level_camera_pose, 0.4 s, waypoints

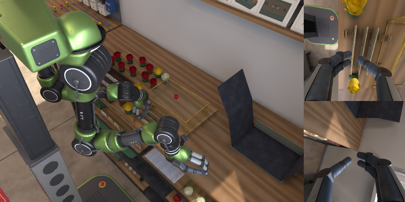R 156 918 546, 76 61 -21, 59 -79 -15, 13, tips 0 -15 146, 12 14 146, -12 14 147. L -78 1078 979, 6 100 7, 72 -9 68, 12, tips 0 15 146, 12 -14 146, -12 -14 146. Base. Camera 1164, -2 71 70, 100 3 0
R539729386576561479559421485013t500500500i500500500m500500500 L481769495506600507572491568012t500500500i500500500m500500500 B500500500

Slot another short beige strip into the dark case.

R539729387576561479559421485012 L482780494507600506573491568013i500501500m500501500
